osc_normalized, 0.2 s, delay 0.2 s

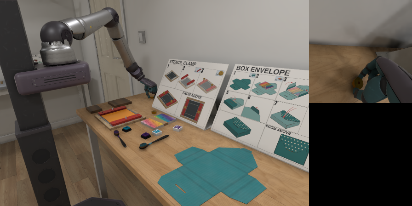R 608 229 15, 0 0 -100, 71 -71 0, 11, tips 15 29 124, 15 66 125, 6 44 66, -10 41 58, -21 40 52. Base. Camera -90 -925 419, 50 81 -32, 83 -55 -8

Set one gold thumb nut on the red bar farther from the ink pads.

[-0.058, 0.013, 0.162, 0.000, 0.000, 0.065, 1.00, 0.000, 0.000, 0.000, 0.000, 0.000, 0.000, 0.000, 0.006, -0.005, -0.006, 0.004, 0.001, -0.002, 0.005, -0.007, 0.000, 0.000, 0.000]
